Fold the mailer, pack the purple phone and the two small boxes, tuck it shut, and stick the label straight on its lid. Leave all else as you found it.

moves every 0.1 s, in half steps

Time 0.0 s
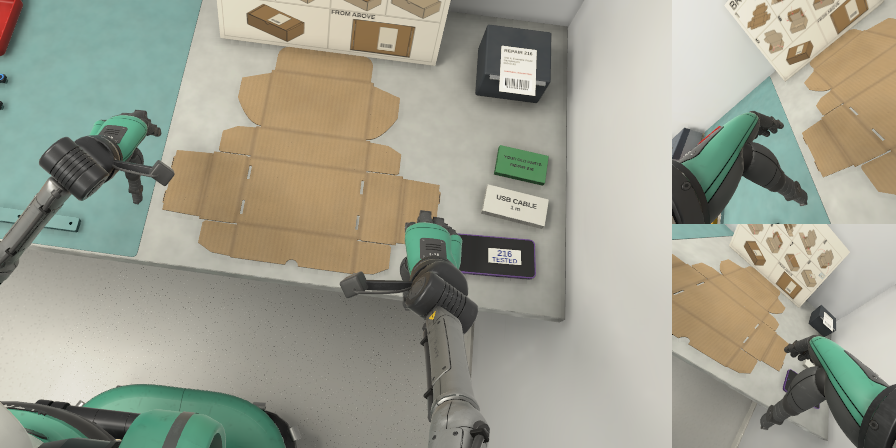C570 R532723317500600499511501599096t515488623i521606624m504606625r487607622l472604602e517615236 L429728361500600501488501401096t515512623i521394624m504394625r487393622l472396602e366725296

hold
R499492498 L500492500e506496495
R499478498e495476503 L500476500e516484486
R499458498502500499500e491456504 L499456498502500499500e521468479
R499446498e490444507 L498446496e522456476
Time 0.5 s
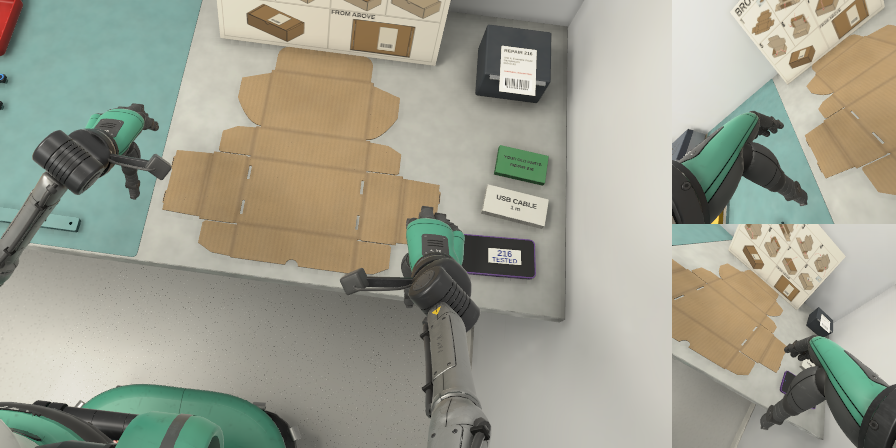C570 R532718317500600500511500599096t515488623i521606624m504606625r487607622l472604602e516611236 L429721361500600501488501401096t515512623i521394624m504394625r487393622l472396602e368722293

R499442498e488440508 L499442498e523450478
R500450500e494446510 L500452500e519450480
R501458502e498452510 L501460502e517454479
R501470502498500501500e506460513 L500474500498500501500e515460475
Re506474513 Le516474477
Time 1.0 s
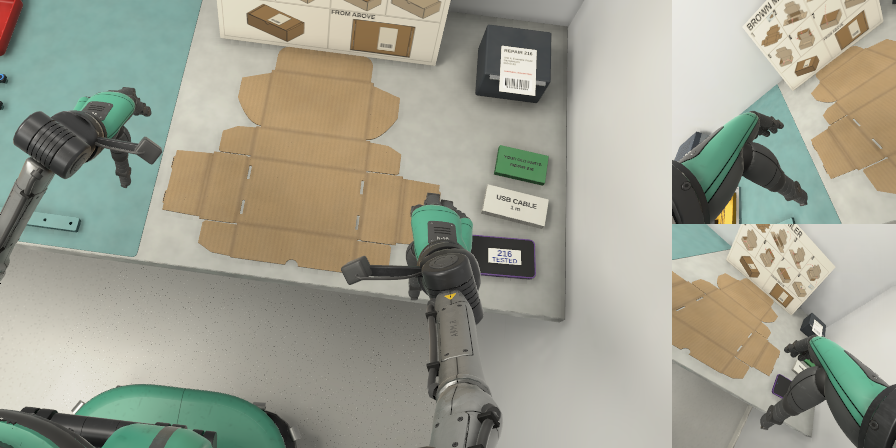C570 R532707317500600500511501599096t515488623i521606624m504606625r487607622l472604602e514598238 L429711360500600501488501401096t515512623i521394624m504394625r487393622l472396602e373710288

R500498500
hold
hold
hold
hold
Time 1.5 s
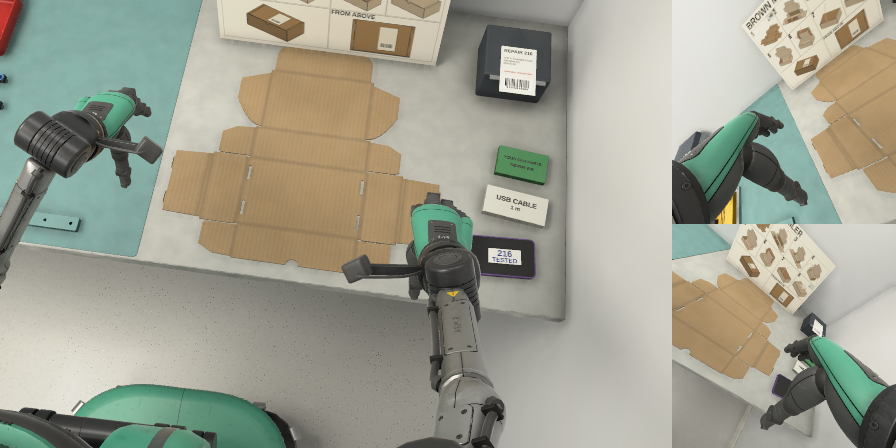C570 R532707317500600499511501599096t515488623i521606624m504606625r487607622l472604602e515597239 L429711361500600501488501401096t515512623i521394624m504394625r487393622l472396602e374709286

hold
R501498502
R503500507504502500500
R504500514506504499500
R507500519511508499500
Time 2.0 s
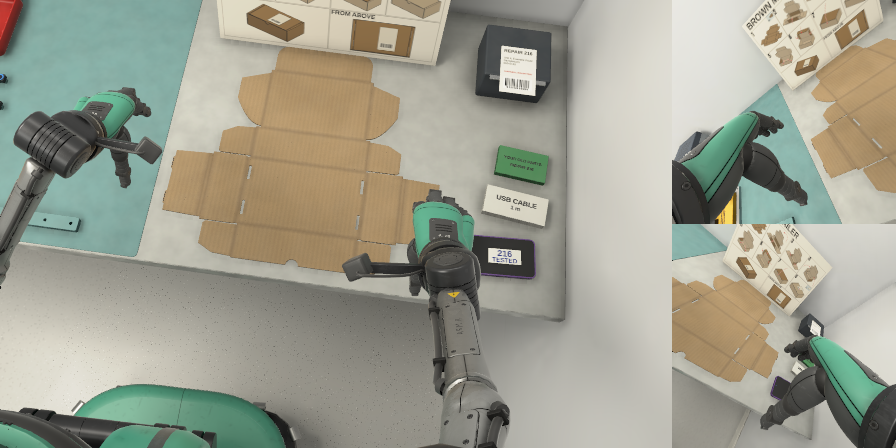C570 R533707319500600502512498599096t515488623i521606624m504606625r487607622l472604602e516598238 L429711360500600501488501401096t515512623i521394624m504394625r487393622l472396602e374709286

R509498524513510500500
R512498530516512501500
R514496533518514500500
R515498537520516500500
R517496541520520500500
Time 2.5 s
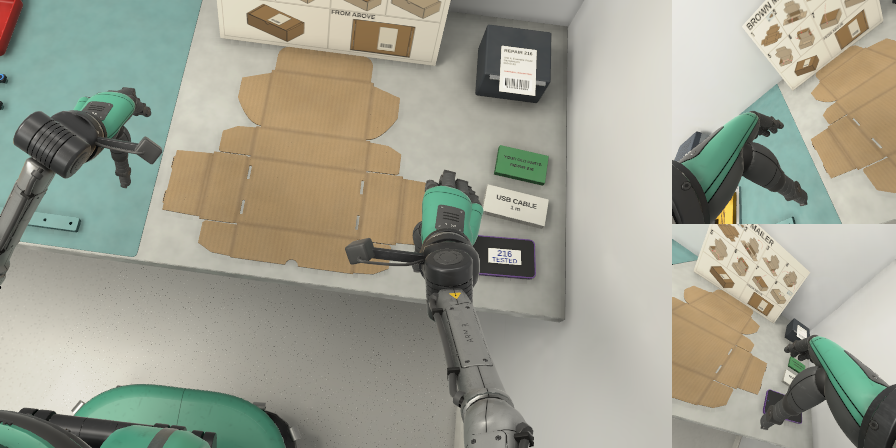C570 R536707327501599515523485596096t515488623i521606624m504606625r487607622l472604602e524606234 L429711360500600501488501401096t515512623i521394624m504394625r487393622l472396602e374709286

R519498544521522501500
R519496544523524502500e544576477
R519498544524528504500e547590473
R516500543521532508500e542596482
R512500543520532508500e536598492
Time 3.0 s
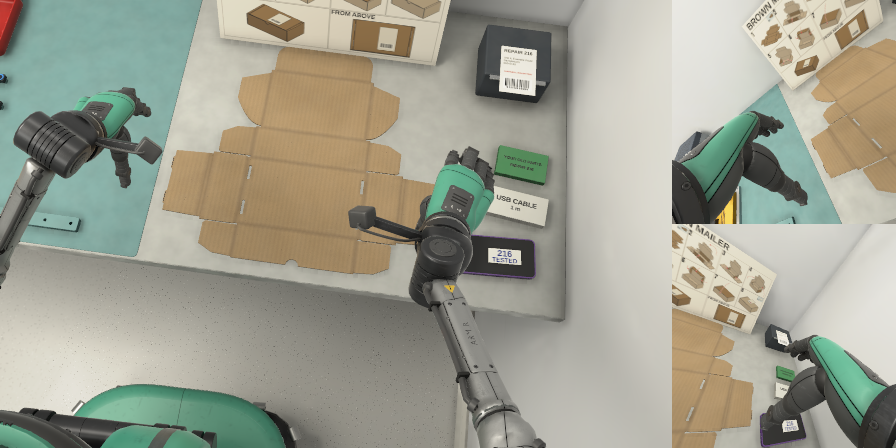C570 R541707340503594534547469583096t515488623i521606624m504606625r487607622l472604602e534624229 L429711360500600501488501401096t515512623i521394624m504394625r487393622l472396602e374709286

R508504540516534510500e529606502
R503506539514536511500e522610509
R496510537512536516500e516616515
R488514535507536519500
R477518531504534522500
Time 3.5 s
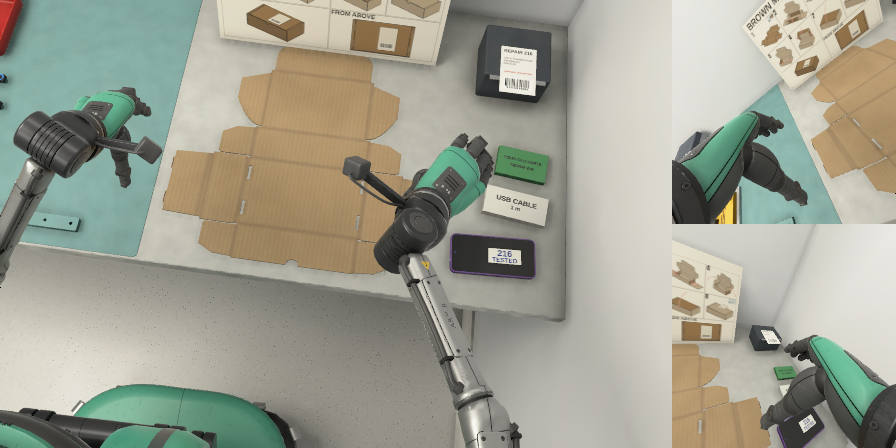C570 R540709350503591541573470561096t515488623i521606624m504606625r487607622l472604602e539652232 L429711360500600501488501401096t515512623i521394624m504394625r487393622l472396602e374709286

R465524528498534523500
R453522527494530525500e477614549
R440520528490524525500e465612557
R436522528484514523500e456602561
R431518533482502518500e446592568
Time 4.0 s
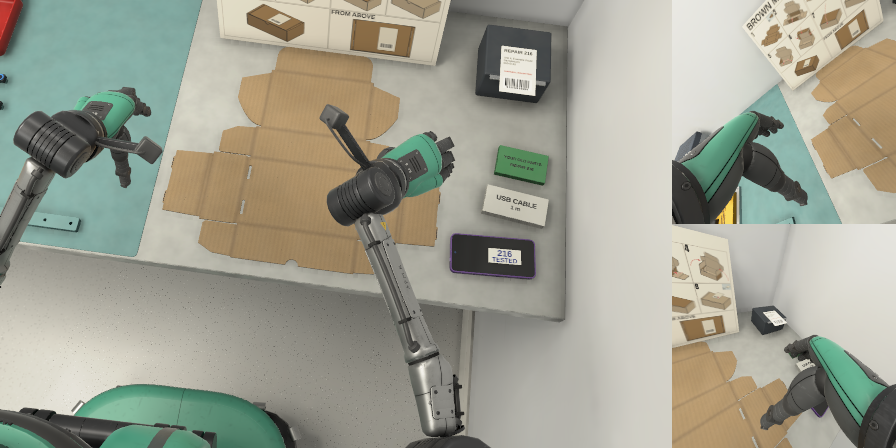C570 R528714356493593536588489546096t515488623i521606624m504606625r487607622l472604602e533679244 L429711361500600501488501401096t515512623i521394624m504394625r487393622l472396602e374709286

R434520533478488510500e440584569 L500500500
R437520539477476502500e432574567
R445522542474464497500e427562566
R450526544477456493500e427550561
R454530539480452490500e429542551
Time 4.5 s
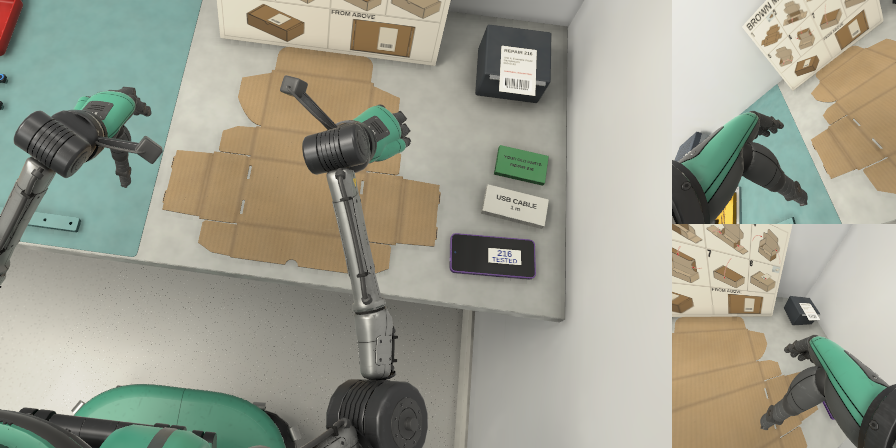C570 R511720366485598511573503569096t515488623i521606624m504606625r487607622l472604602e516696261 L429711361500600501488501401096t515512623i521394624m504394625r487393622l472396602e374709286

R456530534481450487500e433534545
R456530529483452488500e436528542
R455532526483452488500e438522536
R455530521486454489500e440518533
R454526520489456490500e443514529
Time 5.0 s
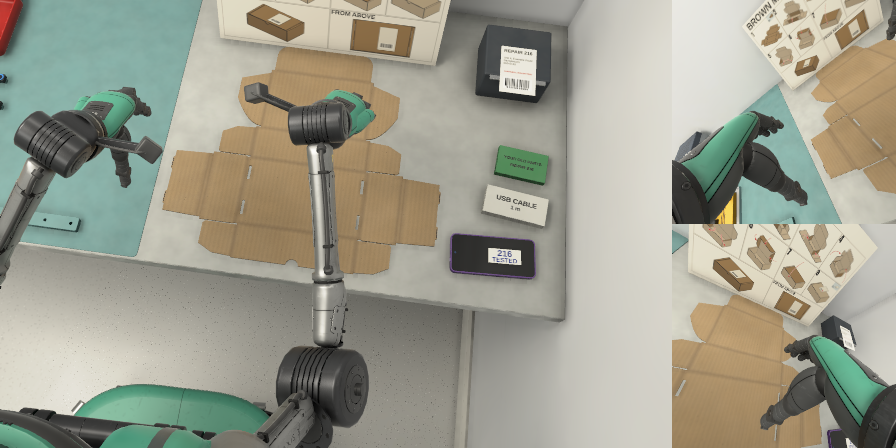C570 R500728372494599492539510591096t515488623i521606624m504606625r487607622l472604602e500703272 L429711361500600501488501401096t515512623i521394624m504394625r487393622l472396602e374709286

R452526516489460492500e448510525
R454522515492464493500e453506522
R457520512492466493500e458504520
R462518509493470494500e464504517
R468514506494474496500e469502515
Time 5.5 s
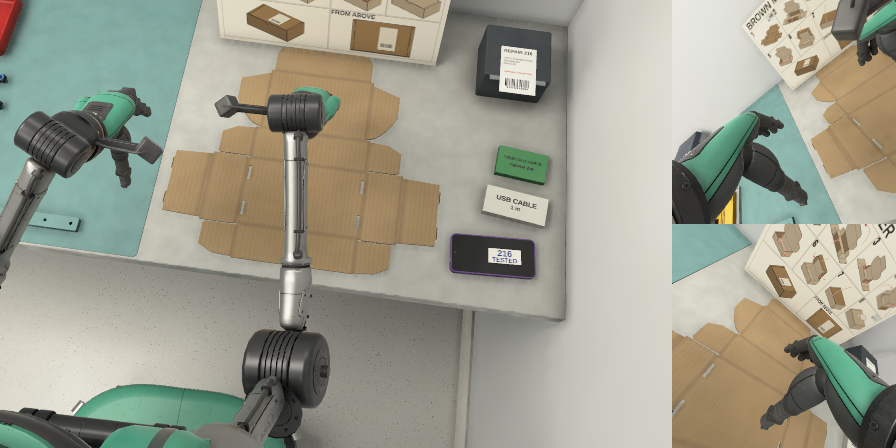C570 R490733375503599484513515598096t515488623i521606624m504606625r487607622l472604602e488705278 L429711361500600501488501401096t515512623i521394624m504394625r487393622l472396602e374709286

R474510506496480497500e474500510
R479508503496486497500e481500507
R486504502499492498500e488500503
R494502501499496498500e495502503
R500500500500498500500
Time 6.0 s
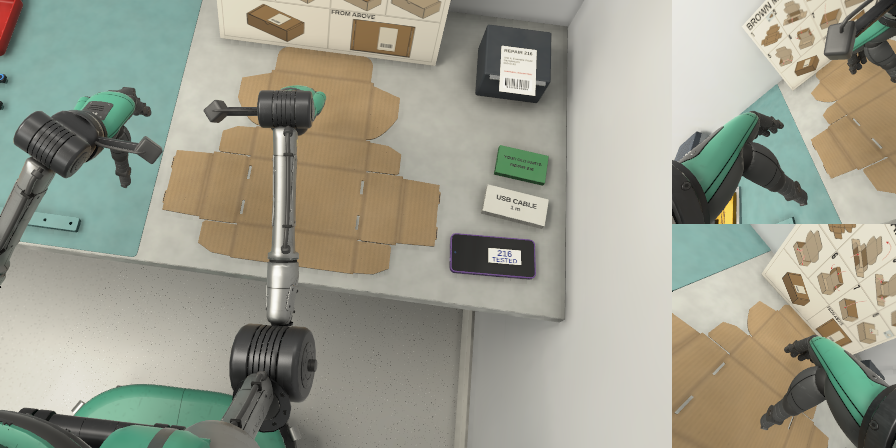C570 R486735376507598483502517598096t515488623i521606624m504606625r487607622l472604602e484705279 L429711361500600501488501401096t515512623i521394624m504394625r487393622l472396602e374709286

hold
hold
hold
L467520524495502503500t500497501i500503501m500503500r500503500l500502501e461494521
L433540550492506506500t500492501i500508501m500509500r500509500l500506503e420486542
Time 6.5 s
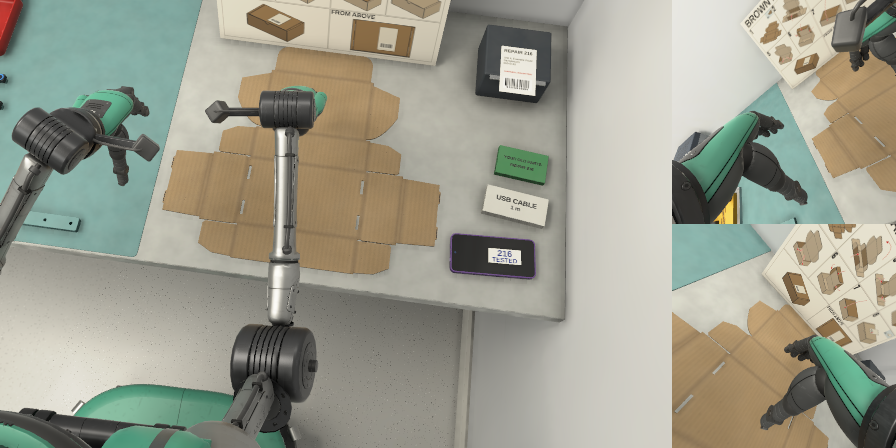C570 R486735376507598483502517598096t515488623i521606624m504606625r487607622l472604602e484705279 L426714363499600499487499401096t515510624i521396625m504396625r488395622l472397603e372709287

R498500501 L409552565488506508500t500488501i500511501m500512500r500512500l500508504e396474551
L409552565487506506500t500488500i500512500m500512500r500512500e401466547
L411552564487506506500t500496501i500501500m500501500r500505500l501505502e418464537
L413552563489508505500t500483501i500508501m500505500r500504500l501505502
L415550563489508505500t500499500i500500499m499500500l500504502
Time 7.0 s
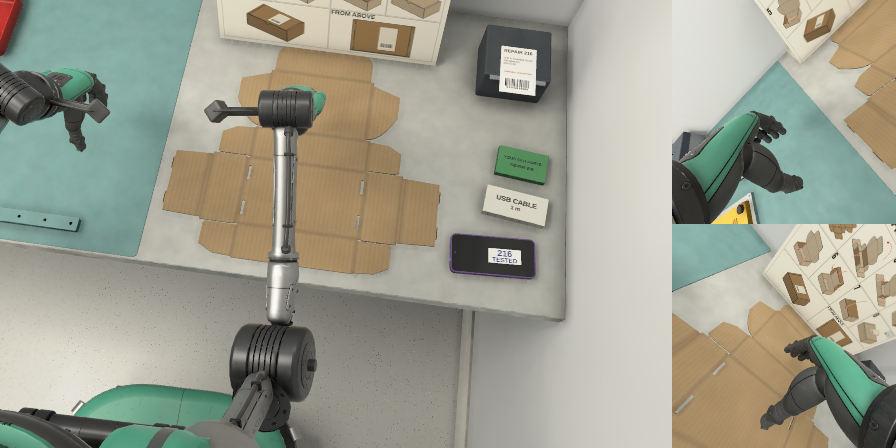C570 R486735376507598483502517598096t515488623i521606624m504606625r487607622l472604602e484705279 L403727379492599488481487403067t515491626i521410626m504408625r488409622l473407608e351701298

L419548558489506505500t500487499i500507500m500504500
L447532538t501476496i500513499m500508499
L478512515t500500499i500502500m500502500
L498500501t500514500i500494500m500499500
Li500492500
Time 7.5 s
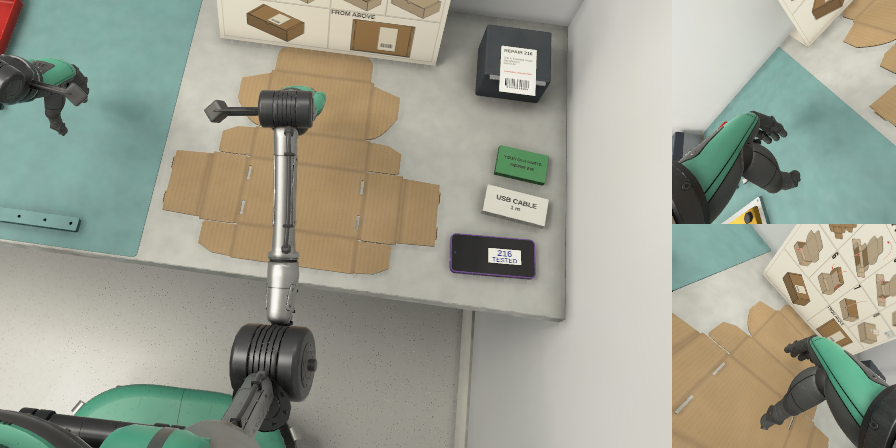C570 R486735376507598483502517598096t515488623i521606624m504606625r487607622l472604602e484705279 L394732386490598485480483404059t515487624i521414626m504412625r488410622l472409609e348699300

hold
Lt500503500
B500497500
B499490499
B498478498
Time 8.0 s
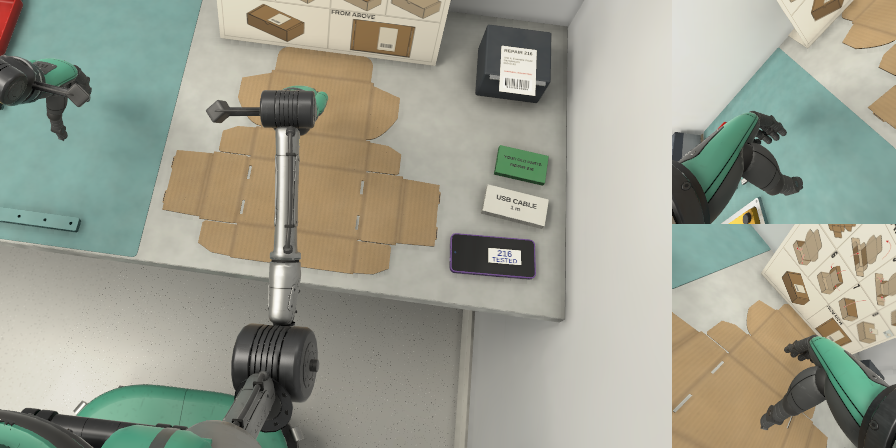C570 R488735375507598482502517598096t515488623i521606624m504606625r487607622l472604602e485705279 L396733386490598485480483404070t515496625i521411625m504411625r488410622l472409609e350699300

B496467497
B495456497
B494449496
B494445495
B493444495
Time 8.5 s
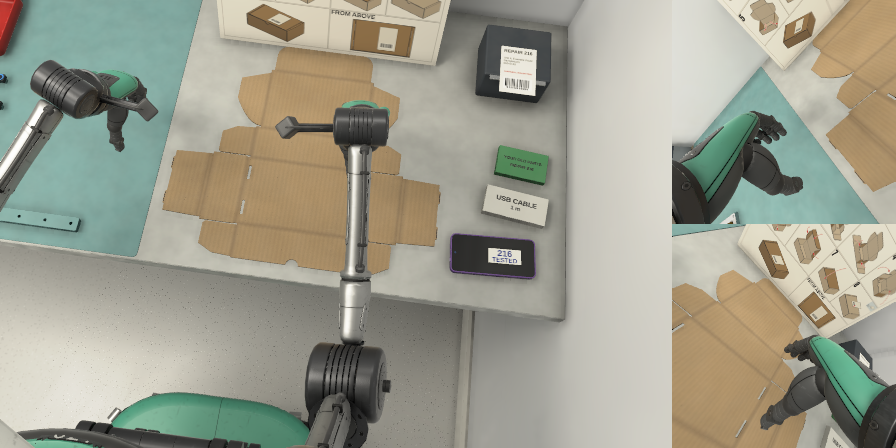C570 R514735369506598482503517598096t515488623i521606624m504606625r487607622l472604602e507705273 L422732380490598485479483404070t515496625i521411625m504411625r488410622l472409609e372699296

B494446496
B494450496
B495457496
B496465497
B498476498
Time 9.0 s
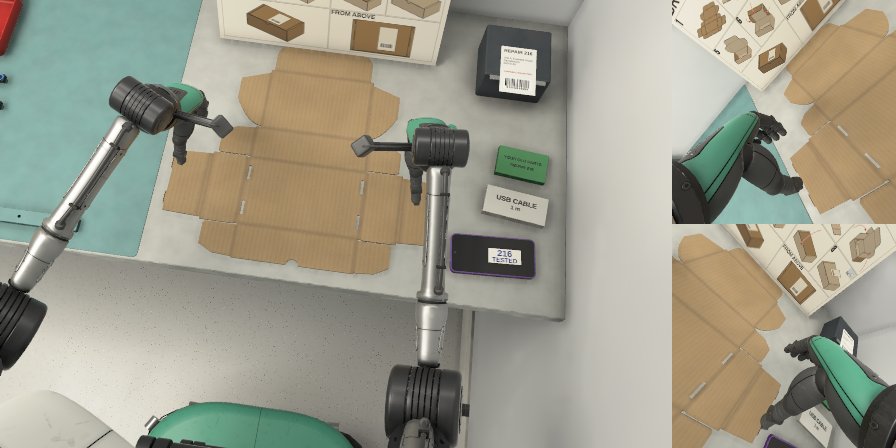C570 R538735362506598483505517598096t515488623i521606624m504606625r487607622l472604602e531705267 L446732375489598485477483404070t515496625i521411625m504411625r488410622l472409609e396699291

R494498501 B499488499
hold
hold
hold
hold
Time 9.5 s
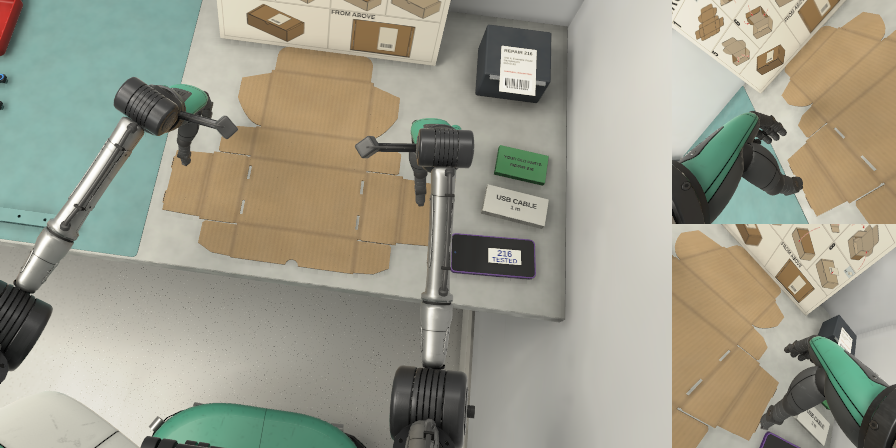C570 R538735362506598482505517598096t515488623i521606624m504606625r487607622l472604602e534705266 L447733375490598485477483404070t515496625i521411625m504411625r488410622l472409609e399699290

hold
hold
hold
hold
hold
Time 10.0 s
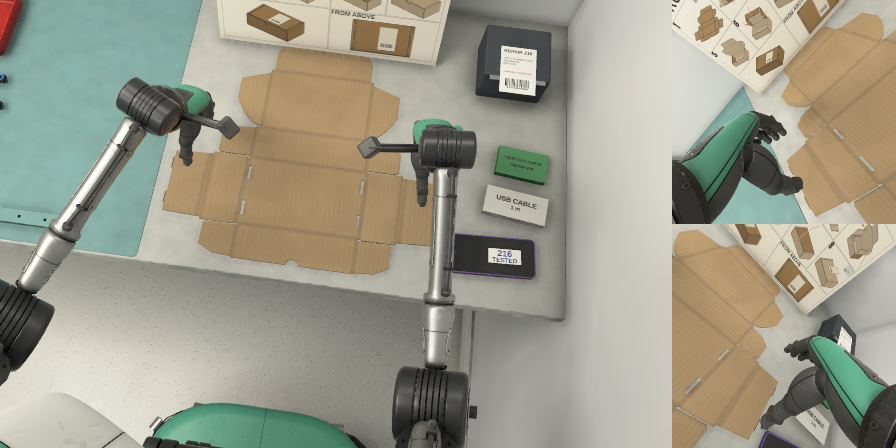C570 R539735362506598482505517598096t515488623i521606624m504606625r487607622l472604602e534705266 L447732375489598485477483404070t515496625i521411625m504411625r488410622l472409609e399699290

hold
R500512500t500504501i500496501m500496500r500496500l500497502e509500496 L500510500
R498524501t500510501i500490501m500490500r500490500l500493504e517500494 L498522501
R496532502t500511501i500488501m500488500r500488500l500491504e514502493 L497532499
R495532503t500511500i500489500m500488500r500488500l501491504e504504494 L498532501
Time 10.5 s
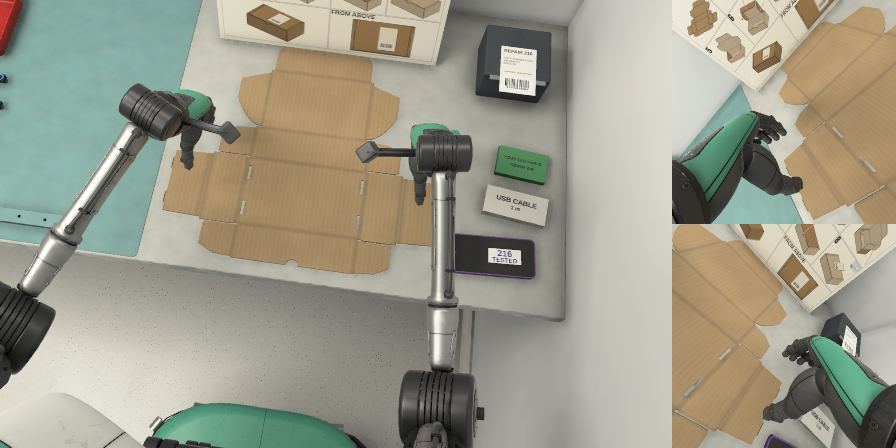C570 R538739362506598482505517598084t515497624i521595626m504597625r488597622l472597606e536705265 L447736375489598485477483404070t515496625i521411625m504411625r488410622l472409609e399700290

R496532502t500509501i500496500m500498500r500495500l501496502e496504495 L498530501
R496532500t500501500m500499500r500499500l500497501 L498528501
R496530502t500505500i500498500m500498500r500499500 L497530499
R496532500500498500500t501517499i500491500m500494500r500498500 L497530499500498500500
R496530502t500499500i500501500m500499500 L497530499
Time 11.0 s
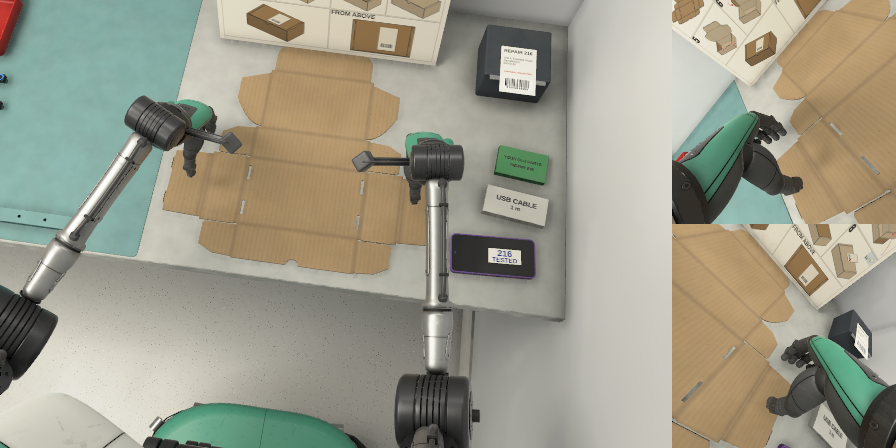C570 R537748363506598482504518598059t516513625i521586626m504589625r488590622l473588609e535706264 L446745375489598485478483404070t515496625i521411625m504411625r488410622l472409609e399701288

R496532502t500494500i500502500m500499500 L498528501
R496524502 L500524500
R500520500 L500520500
R500516500 L500516500
R499514498 L500514500
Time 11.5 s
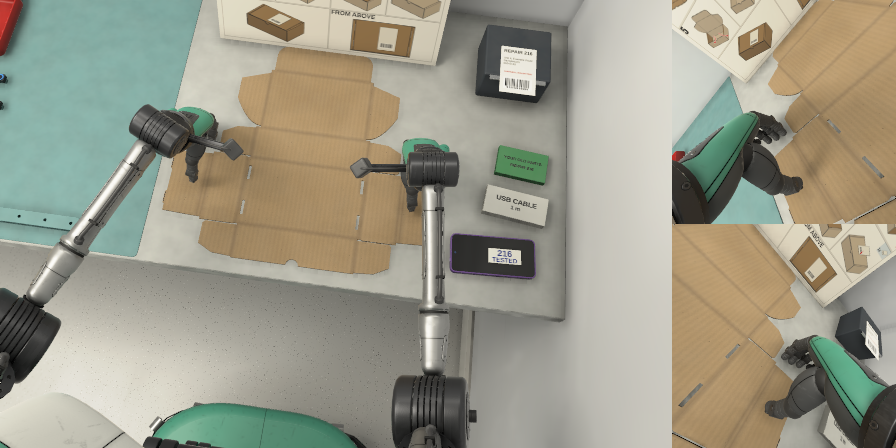C570 R537753363506598483504517598069t515504625i521588626m504589625r488590622l473588609e534706264 L446750375490598485478483404070t515496625i521411625m504411625r488410622l472409609e400702287

R499510498 L502508499
hold
hold
hold
R497504493i501502500 L503502496
R492502488 L505502491
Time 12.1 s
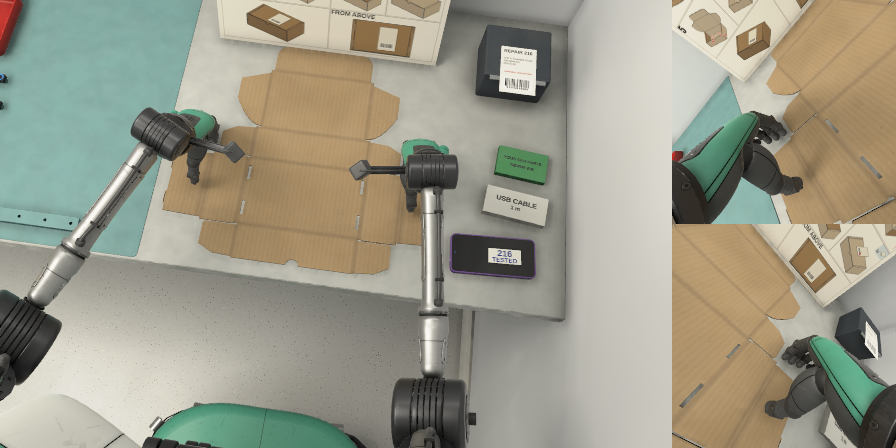C570 R536753363506598484504516599070t515504625i520590625m504589625r488590622l473588609e534707263 L447751374490598485478483404070t515496625i521411625m504411625r488410622l472409609e400703287

R488500484 L506500484
R488502479 L505498478
R487502468i501499500 L500498467
R489502459 L492500455
R489502454498498501500i501498500 L488500451498498501500
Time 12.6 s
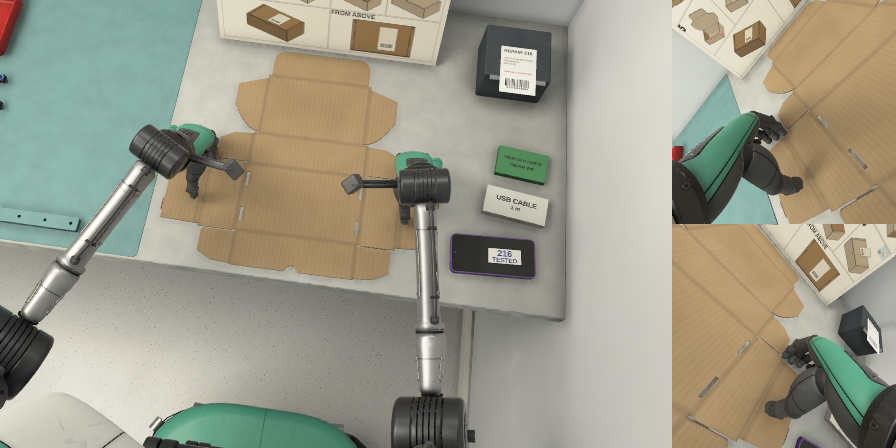C570 R533753356506598483504516599071t515504625i521591625m504589625r488590622l473588609e534711258 L446751366490598485478483404070t515496625i521411625m504411625r488410622l472409609e397706282

R489502454498496501500 L488500451
R489502454i500497500 L488498452500498500500
R490502456497498499500 L488498452500498500500
R490502456497498499500 L488500452
R488502457 L488500452498498501500
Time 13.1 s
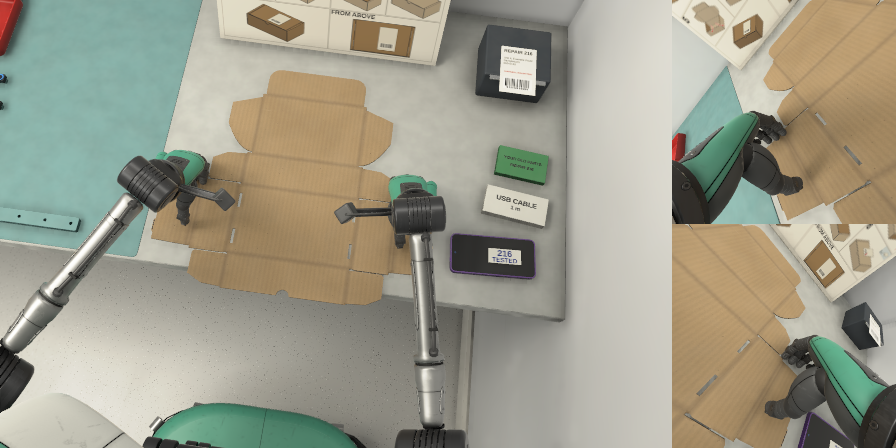C570 R531753345507598484502516599070t515504625i521590625m504589625r488590622l473588609e535715248 L443751354490598485480483403070t515496625i521411625m504411625r488410622l472409609e390711274

R488502455498498501500 L490500451
R489502454 L490500451498498501500
R489502454497498499500i500498501 L488500451
R490502456497496499500 L488500452500498500500
R490502465 L491500462
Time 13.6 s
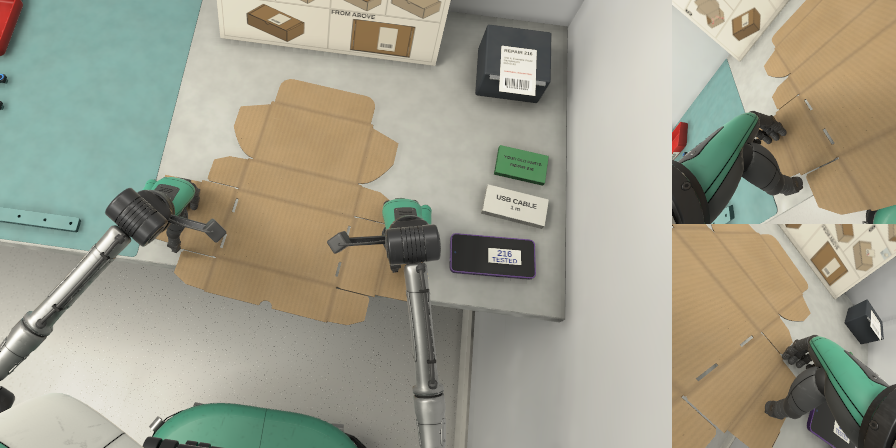C570 R529753335507598484500516599071t515504625i520590626m504589625r488590622l473588609e536718238 L441751342490598485482483403070t515496625i521411625m504411625r488410622l472409609e383714266

R489498477498498501500i501497500 L494496478
R480472490501498502500i502497500 L489470505502504499500e482490509
R462448498504496503500 L482446526506512495500
R435454493508494503500i501500500 L475448536511522490500
R408480479511494504500i500502500 L474474534514528487500
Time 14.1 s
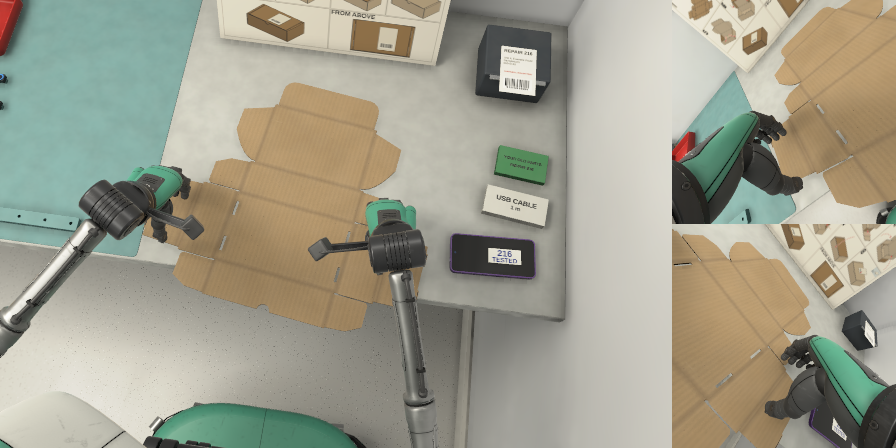C570 R521746333506599487498513599069t515504625i521587626m504589625r488590622l473588609e535719236 L438743345492599490474488404070t515496625i521411625m504411625r488410622l472409609e378712266

R393498466513494505500 L473492531517532485500
R392500465513494505500 L474496530520534486500
R393500466513494505500e490506469 L473494533520534486500
R392500467513494505500e494504474 L473496533517534485500
R393502466514494507500e488504475 L473496533517532485500
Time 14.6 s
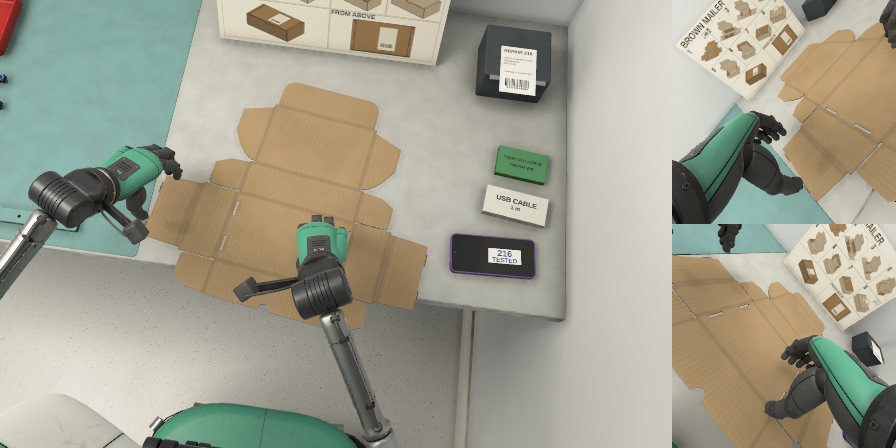C570 R492745324503600500492500600070t515504625i521589626m504589625r488590622l473588609e529722228 L431742354505600507445508417070t515496625i521411625m504411625r488410622l472409609e368707263

R392502467514494507500e490504483 L475498532517532485500
R392502467513494505500e491502491 L475496532517532485500
R400500470513494505500e500500504 L474494530517532485500
R435500480509496505500e503500505 L483496521511520490500
R476500491 L493500508505508497500
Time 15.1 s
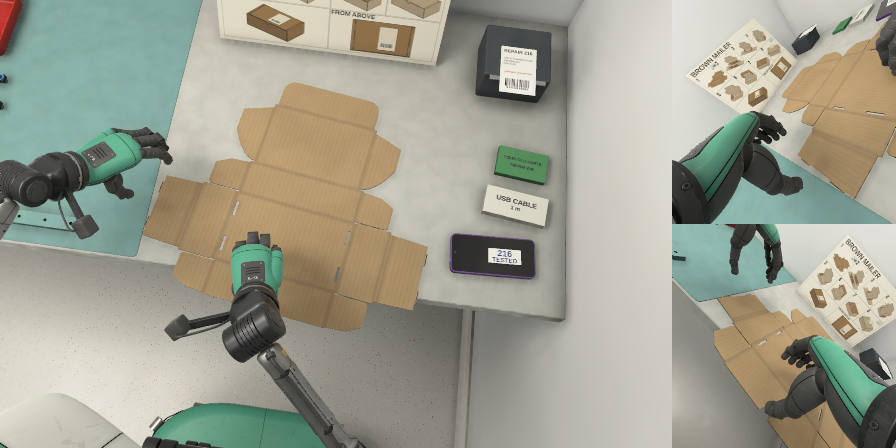C570 R470745318499599510488490599070t515504625i521589626m504589625r488590622l473588609e527723226 L426741361517597516429524433070t515496625i521411625m504411625r488410622l472409609e362703264

hold
hold
hold
R500500500
Li500499500
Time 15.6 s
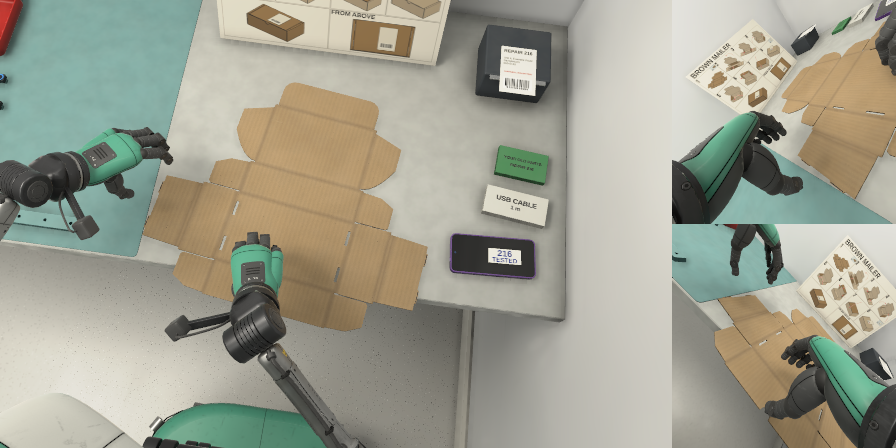C570 R470745318498599510488489599070t515504625i521589626m504589625r488590622l473588609e528723226 L426741361517597517429524434070t515496625i521411625m504411625r488410622l472409609e362703264

Lt516493501i501491498m500496501
L500498500t544468494i502474493m500483501r499490499l499497499
Lt554443477i504462484m500460494r498475496l495488494
Lt535427460i504464480m501452485r496455483l491476485
Lt497431456i503474481m501463482r496462482l490474480
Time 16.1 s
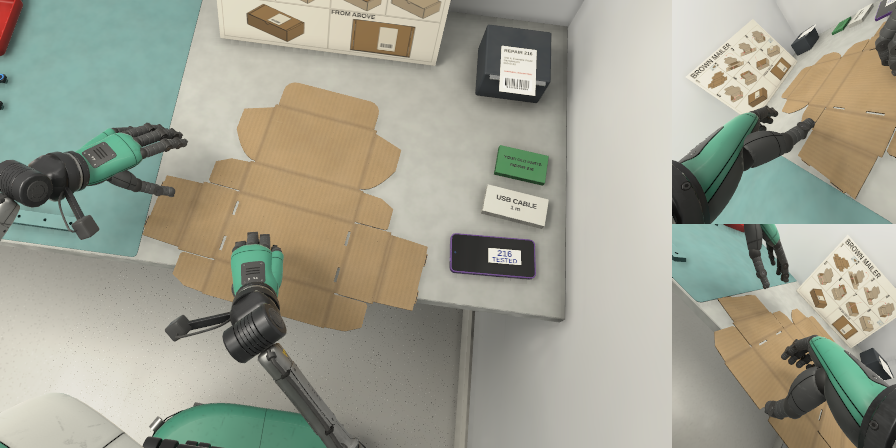C570 R470745318498599510488490599070t515504625i521589626m504589625r488590622l473588609e528723226 L426741361517597516429524434054t575440603i525372610m504370620r485381616l468397603e362703264

Lt484457471r498480487l493482484
Lt484481488i501493493m500490491r499491491
Lt491494497m500493493r499494493l498496495
R505500502 L501502497498500501500t495498500
R539498512495506498500 L502512486489498510500l499497496
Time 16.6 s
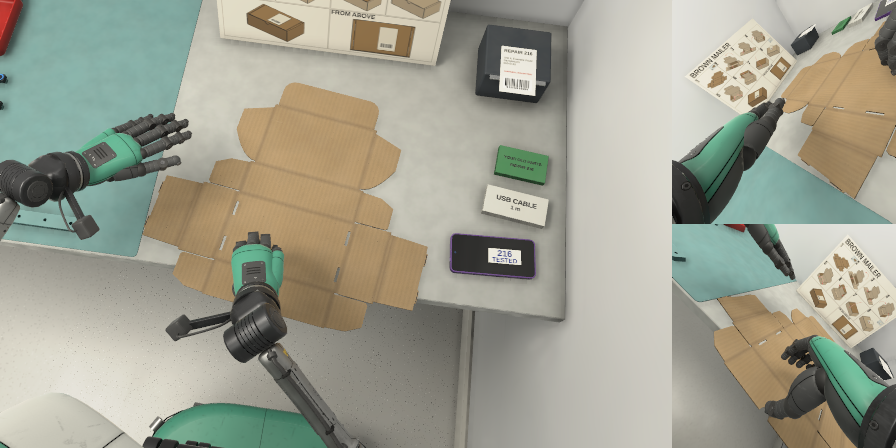C570 R470745318499599510488490599070t515504625i521589626m504589625r488590622l473588609e528723226 L426741361517597516429523433029t556396575i527357597m505347603r482356598l461381590e362703264

R576496524489512496500 L505524473480496518500
R600494533485516496500 L506530466474494525500
R602496533483516497500 L506530466474494525500l499496495
R601496532485516496500 L503532465474494525500
R600496533485516496500 L502530466476496525500
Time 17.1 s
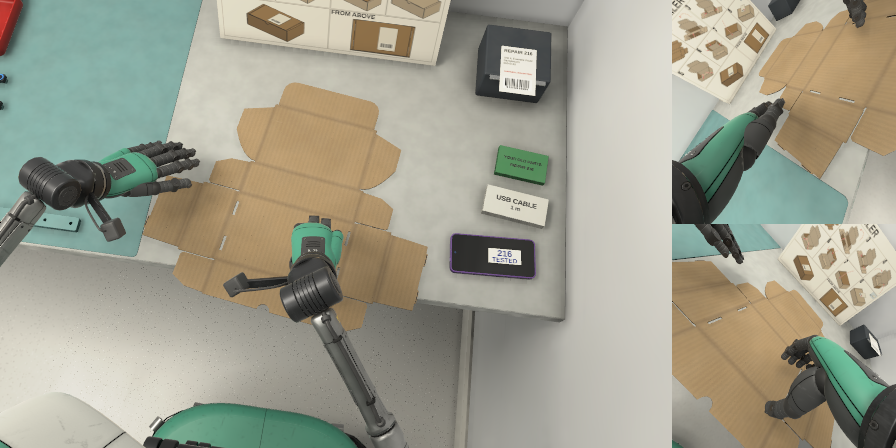C570 R495745325502600497501503600070t515504625i521589626m504589625r488590622l473588609e534721231 L427749352496600495431493428030t555396575i527357597m505347602r482355597l461380588e365703267

R600496533485516496500 L502526477484498517500
R600496533485518496500 L502518490t500500499
R599496531485516496500 L500516496
R594498531487516495500 L499514498500500500500
R583508525489512496500 L499514498
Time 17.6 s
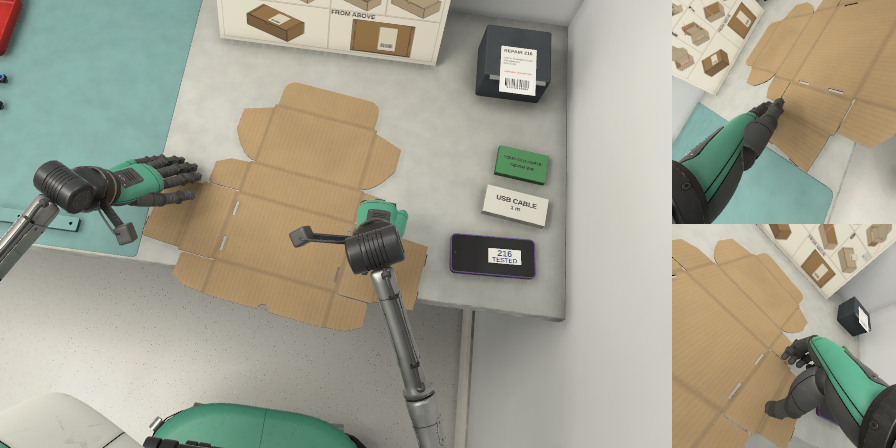C570 R519745333504599484516515598070t515504625i521589626m504589625r488590622l473588609e539717239 L426754349490599490432486428030t555396574i527357597m505347602r482355597l460379588e366703269

R567518519495508498500 L499512498t500499500
R553528513 L499508498
R540530510
R522526505499500498500
R507516501 Lt501501500
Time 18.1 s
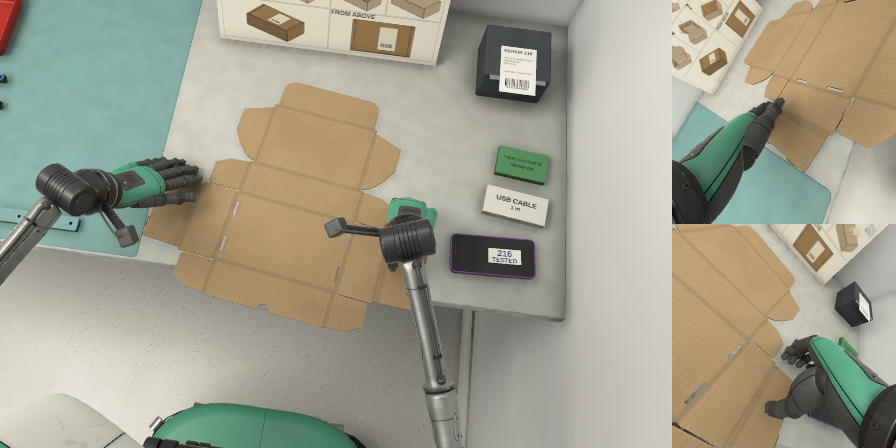C570 R529751335504598482518517597070t515504625i521589626m504589625r488590622l473588609e542716240 L426755349490599490432486428029t555396574i527357597m505347602r482355597l460379588e367704268

R499512498
R497510499 Lt500500501
R498506501
hold
hold
L495506494
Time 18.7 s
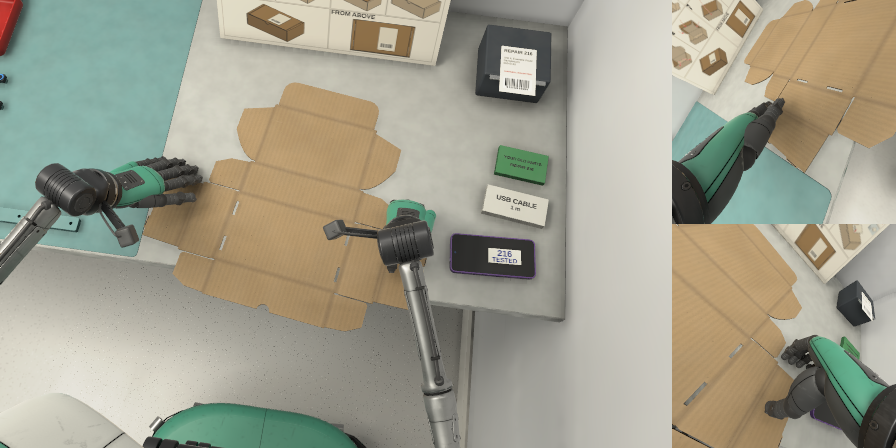C570 R529753335504598482518517597070t515504625i521589626m504589625r488590622l473588609e542716239 L426755349490599490432486428029t555396575i527357597m505347602r482355597l460379588e367704268

L490510489
R499500498 L490508489
hold
hold
hold
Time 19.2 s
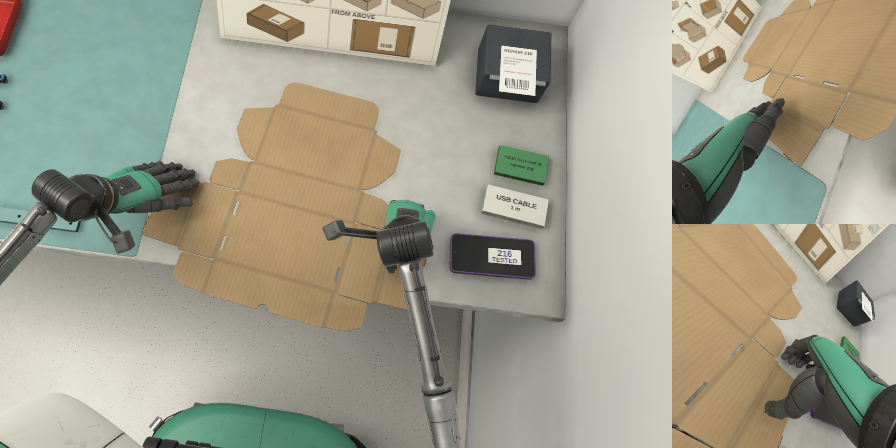C570 R529753335504598482518517597070t515504625i521589626m504589625r488590622l473588609e542716239 L425756348491599490432486428030t555396575i527357597m504346601r482355597l460379588e365704267

L500506496
L499510494
L499508494m500501501
hold
L499504498m501503504
Lm501504504
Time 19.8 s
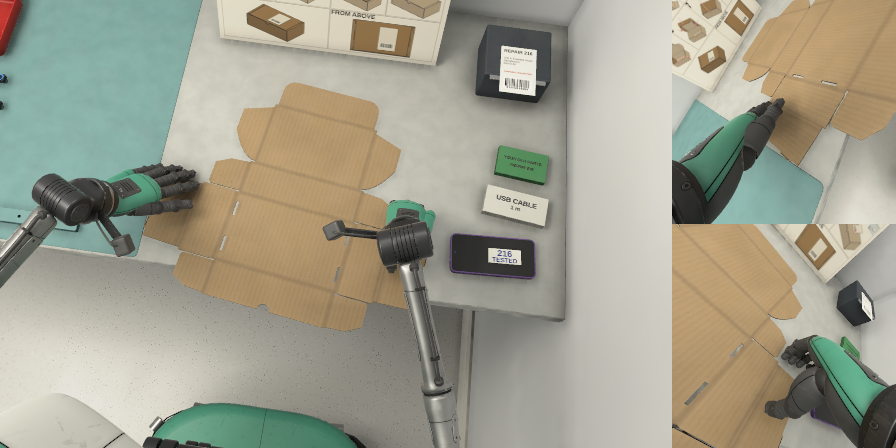C570 R529753335504598482518517597070t515504625i521589626m504589625r488590622l473588609e542716239 L425757347491599491432487428031t555396575i527356597m503345600r482355597l460379588e365704266

hold
R498502496 L498502496m502504505
R492502488i499500499 L497498493m502504504
R492504484500498500500 L496496482499498503500m502504505
R495504485500492500500 L495496467499494503500m501505505
R500502491498488501500 L496498455498490501500m501504505
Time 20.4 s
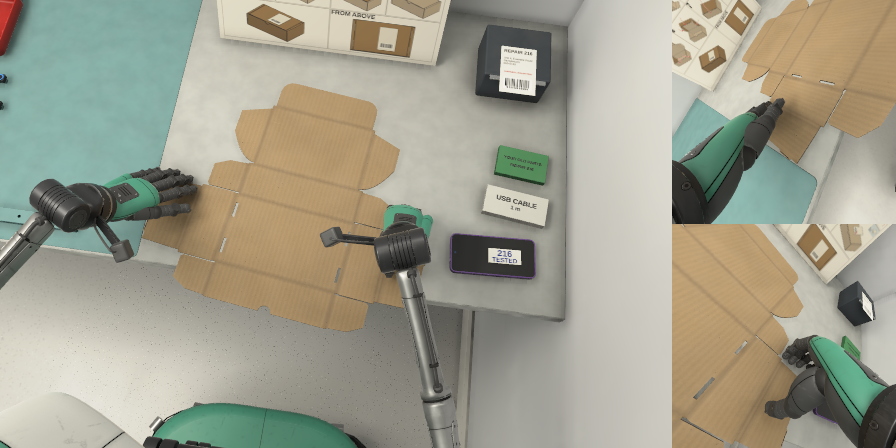C570 R528753333505598483516517597071t515504625i520591624m504589625r488590622l473588609e543717237 L424757344491599491433487427030t555396575i527356597m505347602r482355597l460379588e363704263

R500502496498488501500i501498501 L497500453498488501500
R501502497498488501500 L498502454498488501500
R501502497500488500500i501498501 L500502453498488501500
R501502497500488500500i501498501 L500502453498488501500
R499502498498488501500i501497501 L500502453498488501500m500503503
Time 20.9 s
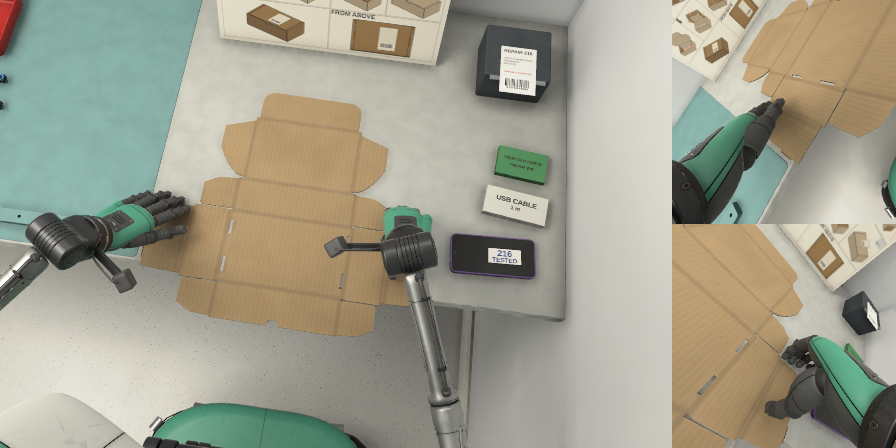C570 R528753332506598483506516599070t515504625i520590625m504589625r488590622l473588609e545716235 L424757332492599490441487420029t555396575i527356597m505347603r482355597l460379588e357703254

R499502498497488499500 L501502460498490501500
R499504498497490499500i501498500 L502502471498492501500m500502502
R491488500500494500500 L502484495500498500500
R479458503503496501500 L502456528503504496500
R453446500508496503500 L501448559509510491500m500501501
